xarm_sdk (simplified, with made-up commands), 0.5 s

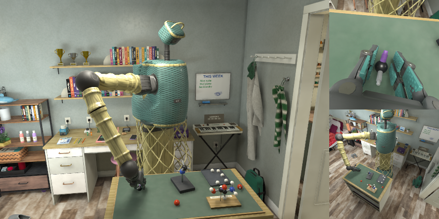R 487 -418 44, -50 40 -76, 63 78 0, 36. Camera 1572 -811 769, -86 44 -25, 46 89 -1
arm.set_servo_cartesian([486.6, -418.1, 43.6, -179.6, -40.2, 140.9])
arm.set_gripper_position(273)

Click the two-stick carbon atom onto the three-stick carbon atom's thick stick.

arm.set_servo_cartesian([486.4, -418.4, 40.8, -179.7, -40.2, 140.9])
arm.set_gripper_position(0)
